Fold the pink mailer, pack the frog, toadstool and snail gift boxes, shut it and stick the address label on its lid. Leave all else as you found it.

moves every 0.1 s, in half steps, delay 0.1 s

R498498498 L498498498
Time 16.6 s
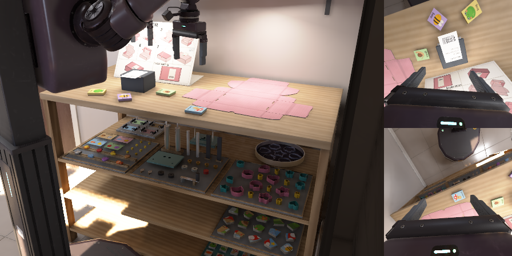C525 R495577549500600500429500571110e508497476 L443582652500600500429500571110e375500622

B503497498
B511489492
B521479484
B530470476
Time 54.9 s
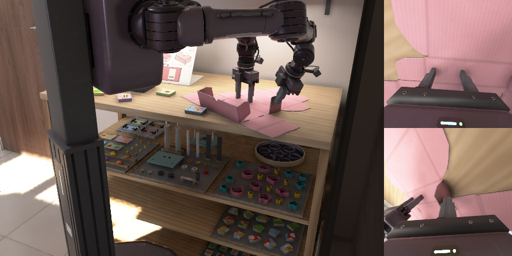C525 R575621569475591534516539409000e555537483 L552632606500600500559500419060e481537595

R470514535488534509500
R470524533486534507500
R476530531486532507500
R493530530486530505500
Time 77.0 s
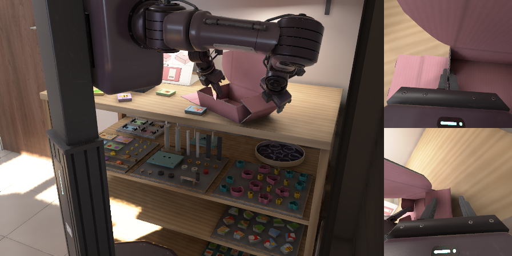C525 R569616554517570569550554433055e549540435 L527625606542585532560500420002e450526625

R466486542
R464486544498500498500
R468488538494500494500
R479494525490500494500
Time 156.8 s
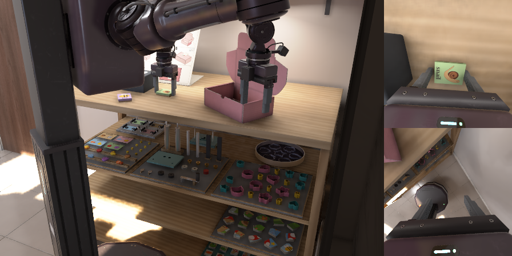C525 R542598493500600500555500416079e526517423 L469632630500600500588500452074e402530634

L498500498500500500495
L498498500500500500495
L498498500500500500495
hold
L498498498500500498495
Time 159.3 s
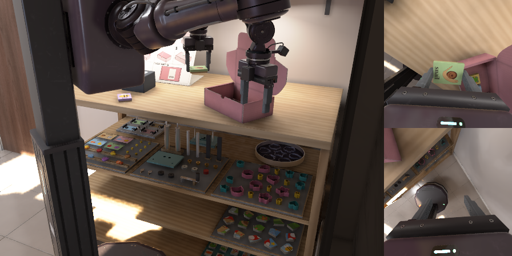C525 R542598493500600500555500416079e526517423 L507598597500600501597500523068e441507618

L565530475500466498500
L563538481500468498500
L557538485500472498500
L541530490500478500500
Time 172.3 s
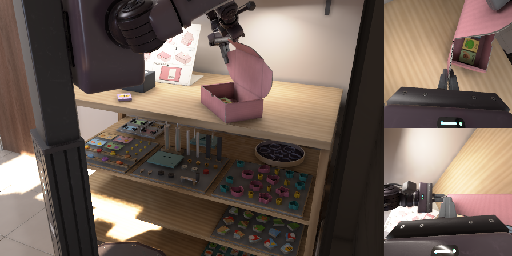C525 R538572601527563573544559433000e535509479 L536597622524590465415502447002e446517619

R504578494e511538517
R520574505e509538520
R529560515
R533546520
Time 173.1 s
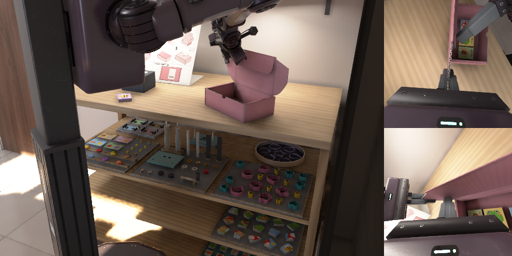C525 R543591604526564572544559432000e537517483 L536597623524591465416500445002e447516618

R478452463
R486438461
R502434466e494466464
R517434471500498500540 L498500498
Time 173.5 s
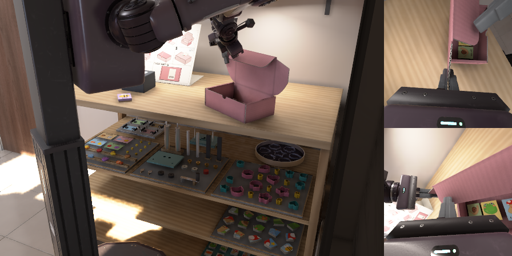C525 R539580596526564572544559432000e537511475 L536597623523591465416500445002e447516618

R526450469498488496500
R526468465494478492500
R524482461493472490500
R520488461493468488500
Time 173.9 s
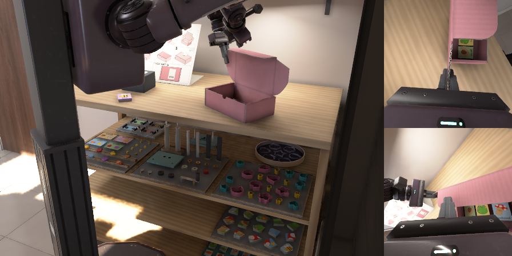C525 R544571589521565573554555436006e537508464 L536597623523591465416500446002e447516618

R518490461493466486500
R520492461493466486500
R520490461493468486500
R520490461491468488500e493490480
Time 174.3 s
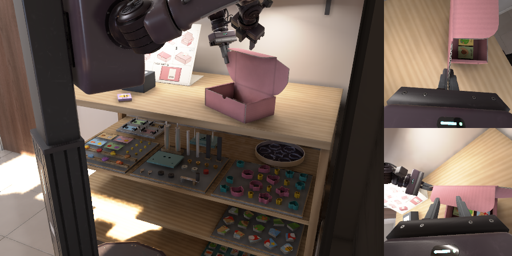C525 R549569581509568573574544450040e536508454 L536597623523591465416500445002e447517618

R520490461491466488500e493486486
R518492461493466486500
R522494461493468486500
R522496461491466488500
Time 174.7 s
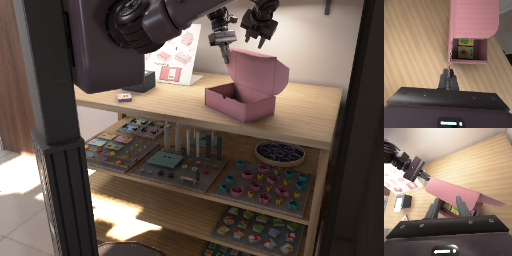C525 R554567572498572570589533469040e534506450 L536597623523591465416500445002e447516618

R526496461491466488500
R530502459493468486500
R534506462493468486500
R538510462491466488500e505500522
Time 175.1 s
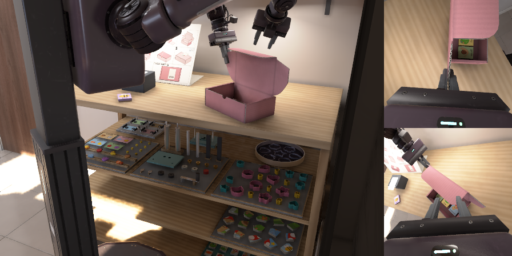C525 R561567563489577563597522491040e533503450 L536597622523591465416500445002e447516618

R540512462491466486500e509508528
R542516462493466486500e508508532
R544518462491466486500e510508541
R546520462491468486500e510508549
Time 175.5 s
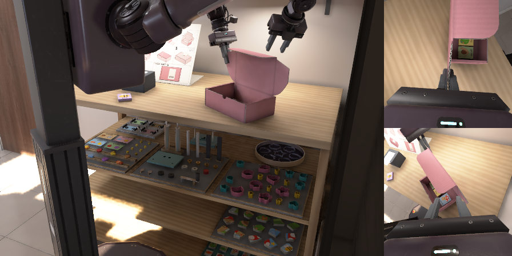C525 R570570555481582554598511516040e534505455 L536597622523591465416500445002e447516618

R546524464491468488500e507508554
R544532468493466488500e509512563
R539550478493466486500e513528567
R533570486493470486500e513536569
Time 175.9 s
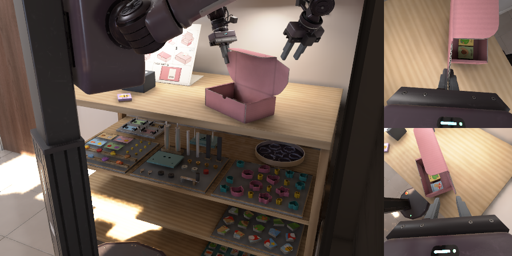C525 R581577548477587543591504540040e536508466 L536597622523591465416501445002e447516619

R520566493493476490500
R510546496494484492500
R502520498
R498504498
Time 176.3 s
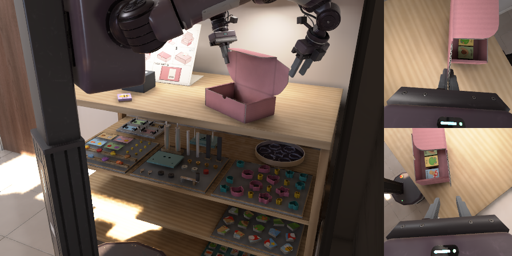C525 R586590547477591535584500555040e537512473 L537597622523591465416500446002e447516618

hold
hold
hold
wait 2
R494498500
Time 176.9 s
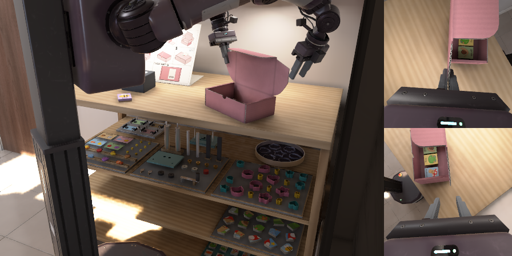C525 R586590547477591536584500554040e538512473 L536597622523591465416500445002e447516619

hold
hold
hold
R493504518502496500500
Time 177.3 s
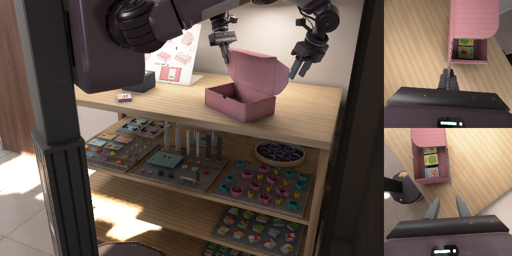C525 R585590547477591536584500554040e537512473 L536597622523591465416500445002e447516619

R488510537502492498500
R480518541
R476522535
R477520527500500500500
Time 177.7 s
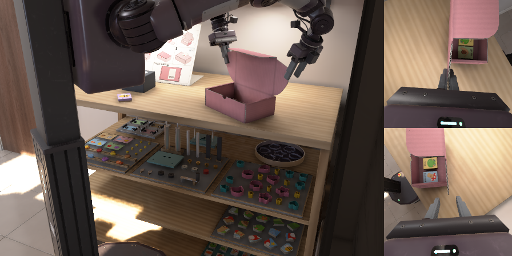C525 R582594555477591535582499557040e537514479 L536597622523591465416500446002e447516618

R479516521
R483512515
R490506509
R494502504
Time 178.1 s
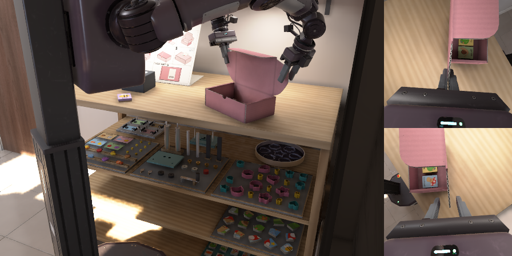C525 R579597559477591535582499557040e538516480 L536597622523591465416500445002e447516619

hold
hold
R496498498500500500492
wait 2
R498498498500500500492
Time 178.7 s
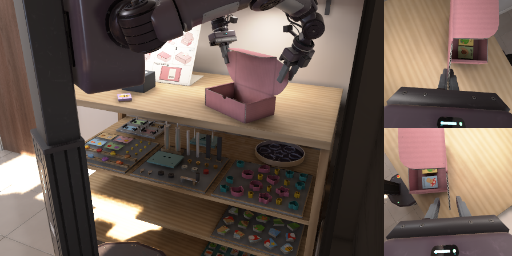C525 R579597560477591535582499557032e538516481 L536597622523591465416500445002e447516619

hold
R496500498500500500492
hold
R498498498500500500492
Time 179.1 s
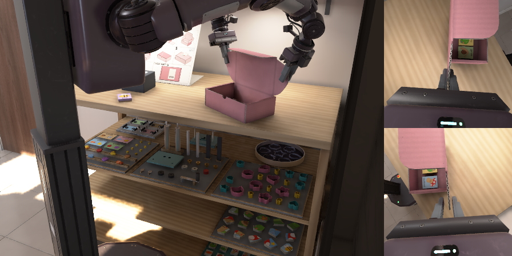C525 R579597560477591535582499557018e538516481 L536597622523591465416500445002e447516619

hold
R496498498500500500496
hold
R496498498500500500497
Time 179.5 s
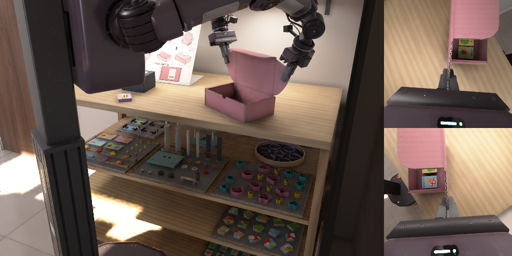C525 R579597560476591535582499557003e538516481 L536597622523591465416500446002e447516619

hold
hold
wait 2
R494500498500506500500 L494500496500494500500
R492500496500514500500 L492500494500486500500
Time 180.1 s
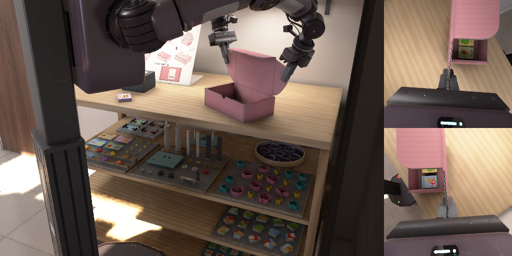C525 R579597560477591535582499557002e538516480 L536597622524591465417501445002e446516619

R486500493502524500500 L489500489500476500500
R482498493502532500500 L487498485500466500500
R482498493502536500500 L487498483500464500500
R482498495502536500500 L487498483498464500500
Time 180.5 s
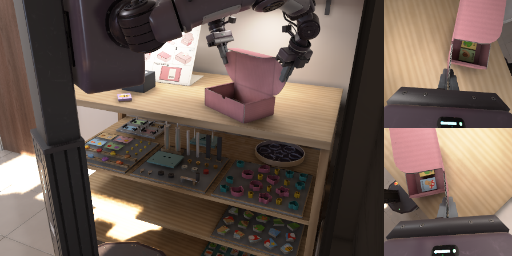C525 R577597558485591539592499539002e539517469 L534597621531591471430501429002e437518625

R482500497502536502500 L489500483498464500500
R482500497502536502500 L491500484498462500500
R480500499502536500500 L491498482498462500500
R480500499502536500500 L493498482498464500500
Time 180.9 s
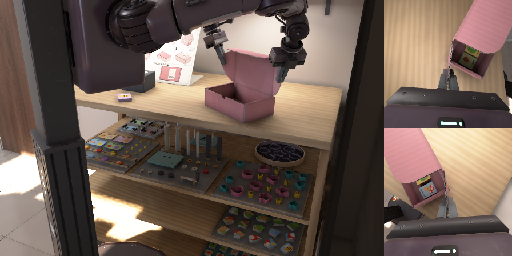C525 R574597557496590542599499511002e540519461 L532597618538591481453501412002e430520628

R482500501500536502500 L495500482498464500500
R482500501500536502500 L495500482498464500500
R482500503500536500500 L497498482500464500500
R482500503500536500500 L497498482500464500500
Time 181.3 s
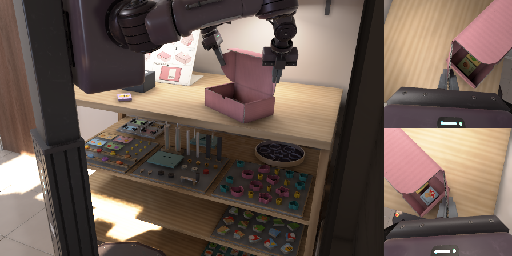C525 R570597558508590542598499483002e540520458 L531597615542590493480501402002e428521629

R482500505500536500500 L499500482500464500500
R482500505500536500500 L499500482498464500500
R484500505500536500500 L501500480500462500500
R484500505502536500500 L501500480500464500500
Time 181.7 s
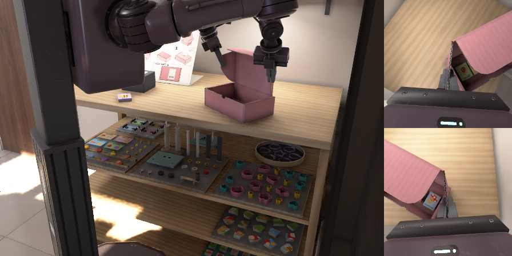C525 R567597559520590538590499455002e540520460 L530597611543590505509501400002e431521628

R484500507502536500500 L501500482500464498500e531492485
R484500507502536498500 L501500482500464498500
R482502507504536498500 L501500482502464496500
R484502507506534496500 L501502482502464494500
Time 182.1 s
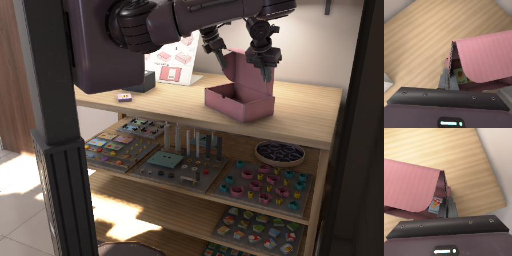C525 R564597560531589533573499432002e540520465 L531597608541589517537501407002e437520625

R484504507508532492500 L501504482502466490500
R482508505510530491500e499500528 L497506482507470488500
R480512499515524485500 L493510482509476482500
R480516495519518479500 L491514482513482477500
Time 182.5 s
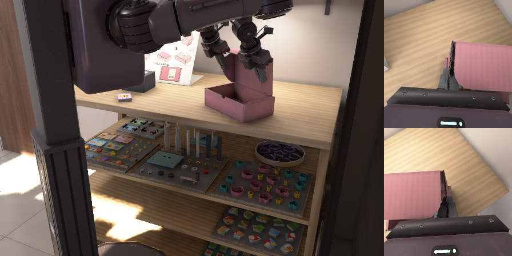C525 R561598562545584530554501416002e540520470 L531598604543585531559500419002e443520622

R480520493521510475500 L487518485517488473500
R482522491521504473500 L485520487519496473500
R485524489519500471500 L487522489521500471500
R487526489519496471500 L487524489521502473500
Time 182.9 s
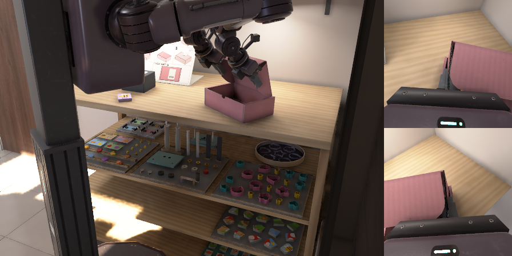C525 R557602560563568538549504413002e541525470 L528602601558568545564496424002e445524622

R489526489520494469500e502514500 L486524491523504473500e520522491
R489526489517494471500e497494516 L488522493523506475500e523518489
R490522492511494477500e493480530 L490518496519506483500
R492514494507494484500e492474534 L490512498515506489500
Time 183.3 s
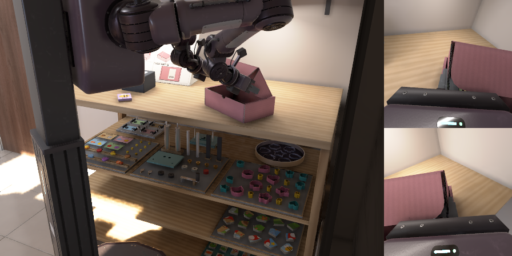C525 R555608558575545549553504415002e541525473 L526608600571546553561496421002e449529620

R494508496502496492500e493482522
L498500500502500500500
hold
R498502498 L498500498
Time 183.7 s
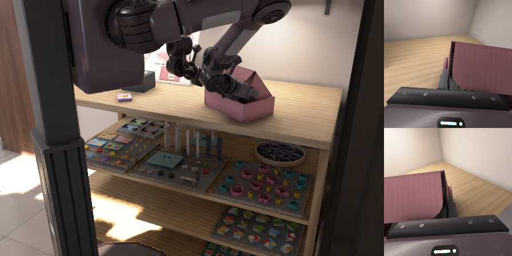C525 R555609558576540551555502416002e540523475 L525609600574540553559498419002e450529619

hold
R498502498498500502526
hold
hold
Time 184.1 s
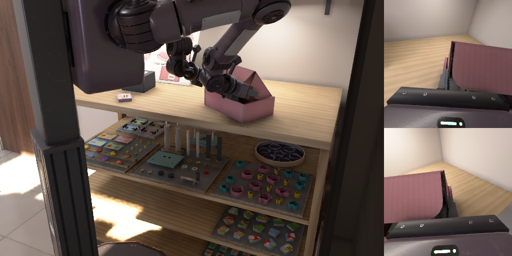C525 R555609558576540551555502416002e540523475 L525609600574541553559498419002e450529619

hold
hold
hold
hold
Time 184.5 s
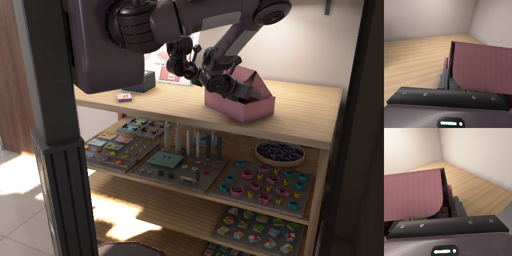C525 R555609558576541551555502416028e540523475 L525609600574541553559498419002e450529619

hold
R496498498 L498498498
R487496489500500502500
R471496479498500504500
R452496464494500510500
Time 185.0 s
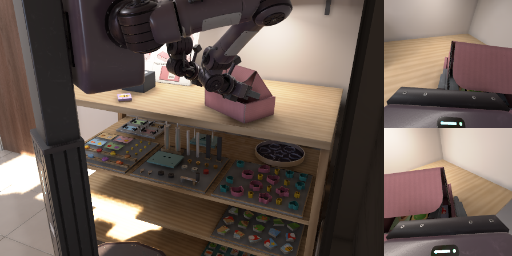C525 R552609555575543551555502416028e541525472 L525609600574541553559498419002e450529619

R448494449491500514500
R483484437487500519500 L498498498500500498500
R519474435483500525531e489482401
R529466445485506527500e487470431
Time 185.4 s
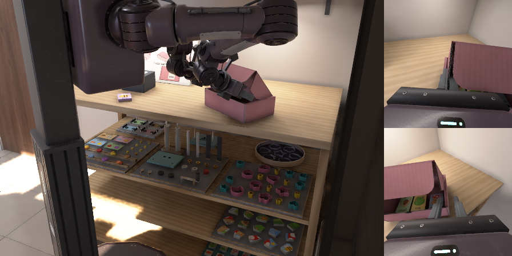C525 R548606542567558546555502416028e541531451 L525609600574541553559498419002e450529619

R524464461489516527500e491476474
R517460479493524524500e499472514
R510456493497530522500e500452540
R506454498499532520500e495436552
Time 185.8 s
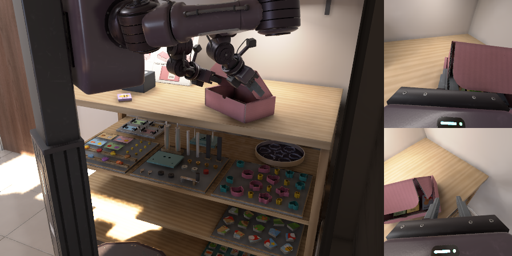C525 R552598536561573533540508409055e540524450 L526609600574541553559498419002e450529619

R504454500499534520500e490428548
R502456502499532520500e484430541
R502458502499532520500e478434537
R502462506499532520500e476438539
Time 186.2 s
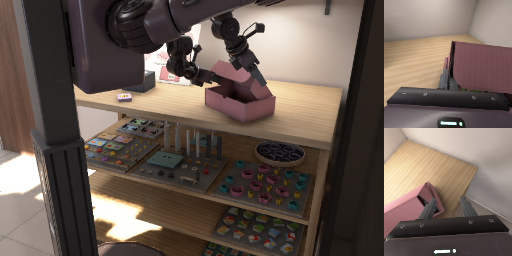C525 R553588537555582518514512402059e536508459 L525609600574541553559498419002e450529619

R499464512499532520500e474442541
R497470518499532520500e472448547
R495474522499530520500e472454549
R493478526499530520500e471460553
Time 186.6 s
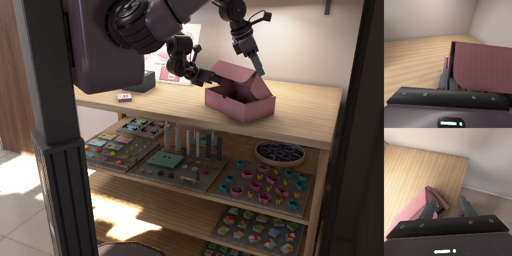C525 R553582540544590505488511401059e530496468 L525609600574541553559498419002e450529619

R491482530499530520500e469466559
R490484532499530520500e467472558
R492482532499532520500e475486557
R490482534499532520500e483500555
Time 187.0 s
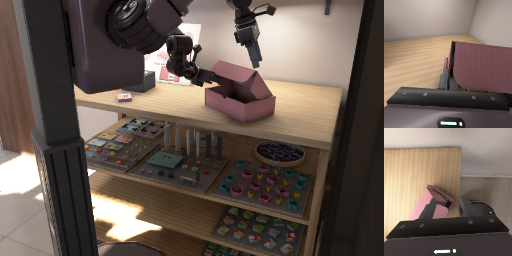C525 R552578548530595495463507407059e523490480 L525609600574541553559498419002e450529619

R488486535499530520500e479500557
R486492537501530520500e481506559
R484496539501530520500e483514561
R480502541499532520500e479518567
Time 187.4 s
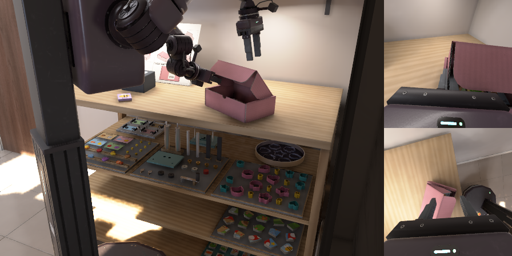C525 R549576556512599490442499419059e519490492 L525609600574541553559498419002e450529619

R476504547499532520500e475522569
R473508551501530520500e477530569
R473514551501530518500e481540569
R474520545499528516500e481542561
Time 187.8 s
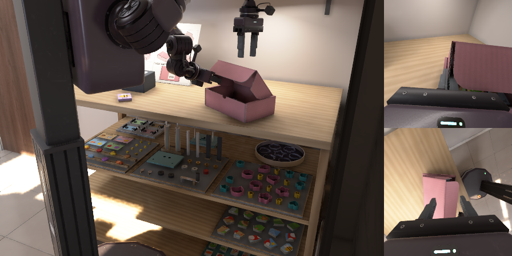C525 R544578568494599489425488435059e514496506 L525609600574541553559498419002e450529619

R478526537499524514500e484540549
R485536523502514510500e499536530
R492546510502506506500
R496550500
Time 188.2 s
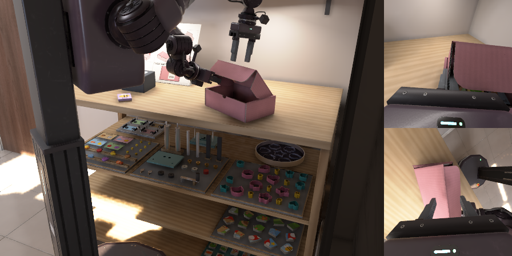C525 R541586574485598490419481445059e514503513 L525609600574541553559498419002e450529619

R498548496
R498536496
R498522496
R498510498
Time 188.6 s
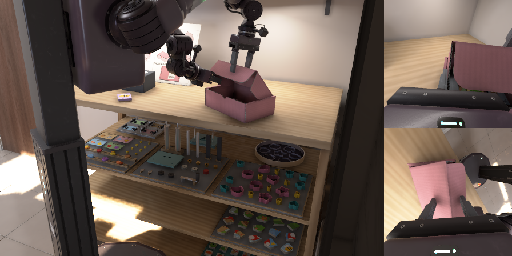C525 R541594574485598490419482445059e517507513 L525609600574541553559498419002e450529619

hold
hold
hold
hold
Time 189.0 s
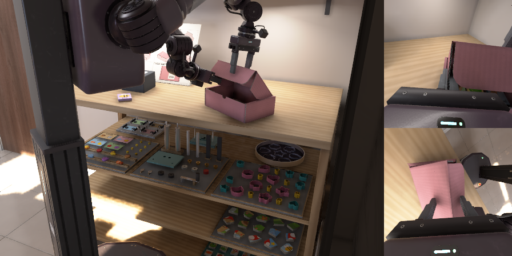C525 R541594575485598490419482445059e517508513 L525609600574541554559498419002e450529619

hold
L498496496500500500526
hold
hold
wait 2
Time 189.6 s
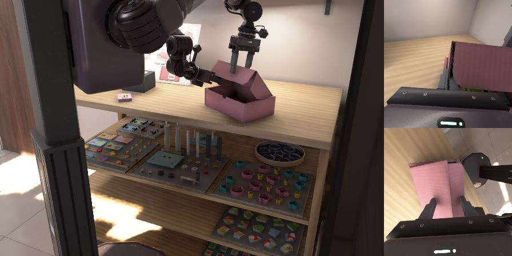C525 R541595575485598490419482445059e517508513 L525609600574541554559499419002e450529619

hold
hold
hold
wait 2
L492500492498500500500
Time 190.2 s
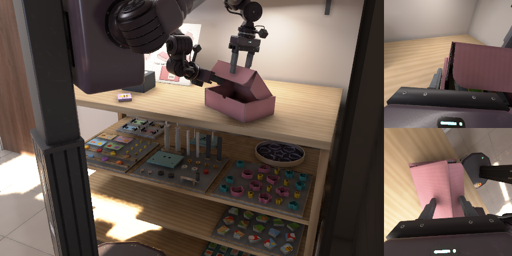C525 R541595575485598490418482445059e517508513 L525609600574541553559498419028e450529619

L481498483498500502500
L473498479498500506500
L469498478496500506500
L467496478496500506500
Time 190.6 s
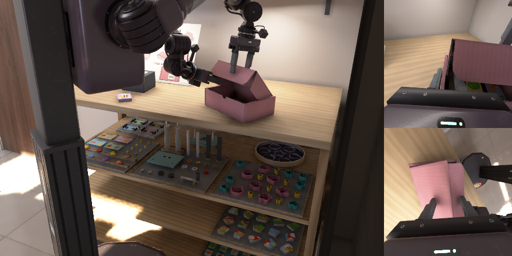C525 R541595575485598490419482445059e517508513 L521609597573544552559498419028e446537623

L469498470496500506500e469586513
L467496480496500506500e443600513
L455486516491498514500e435518529
R496502494500500498490 L448476541485498521492
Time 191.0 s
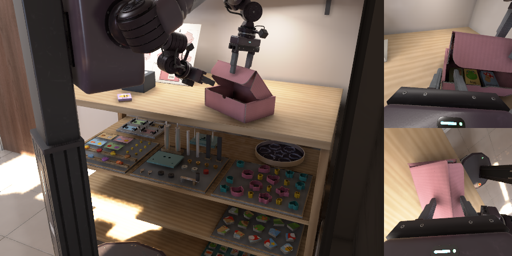C525 R541595575485598490419482445059e517508513 L514609595570551550559498419028e434551627

R496508490507498488490 L456470544481502525500
R497514488515496479490 L466468540477504523500
R498516490519496475500 L480464531471504519500
R498518492521498473486 L493464522469506517492
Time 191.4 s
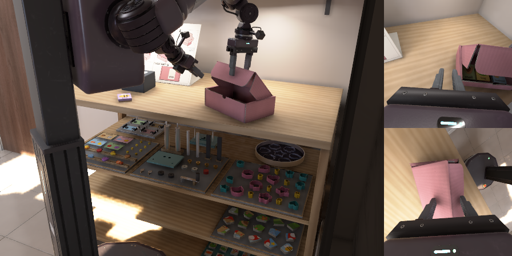C525 R541597574497600497418496442050e523505503 L505603605560569540559495419020e413538634

R496520494519500473500 L497466522469506515500
R494520494519500475500 L497466522467506514495
R492522494517500477497 L497466520469506515500
R490524492515500477500 L497468516473506513497
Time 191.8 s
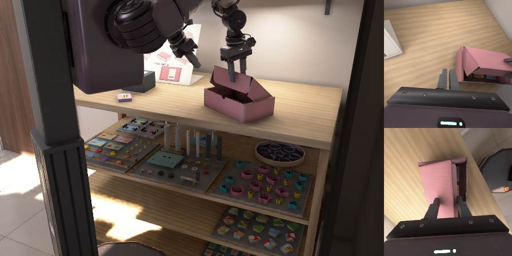C525 R540601573517598513420522444040e528504494 L504595611553583518556482419004e403534634

R488526491515500479500 L498476510480504509500
R490526492515500479500e502502498 L498484506486502505500
R492528492515500479500 L498492502
R492526492513500483520
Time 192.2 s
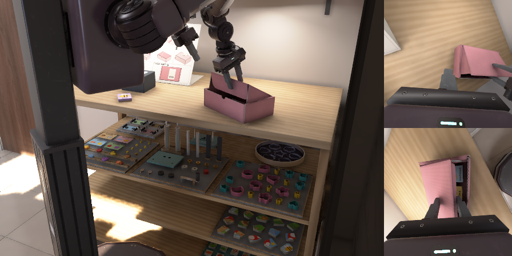C525 R538606572534591524426542448040e529505493 L504590613548587505555474421000e401533634

R492516492500500500500
R493508490487500517530 L500498496
R491504490481500527500
R491504490479500529519
